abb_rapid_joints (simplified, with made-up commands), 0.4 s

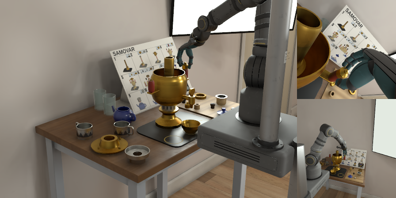R joints -106 -20 -125 113 -18 20 -3, 496 -157 236, 0 0 -100, 99 -15 0, 33, tips 12 17 104, 20 62 105, 5 63 105. Torso joints 567. Base. Camera -581 1220 730, 64 -68 -35, -73 -68 -1
MoveAbsJ [-105.9,-20.4,-124.8,112.6,-17.6,20.2,-3.0], v10, fine, tool0;
g_MoveTo 32.6;
Set_thumb [12.3,16.9,104.1];
Set_index [19.9,61.7,104.9];
Set_middle [5.5,62.5,104.9];
Set_torso [566.7];
Set_base [0.0,0.0,0.0];

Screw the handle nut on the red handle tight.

MoveAbsJ [-95.1,-35.8,-111.7,106.0,-16.4,30.4,-31.7], v200, fine, tool0;
g_MoveTo 33.1;
Set_thumb [12.4,16.4,104.1];
Set_index [19.9,61.9,104.9];
Set_middle [5.4,62.7,104.8];
Set_base [0.0,-0.2,0.0];
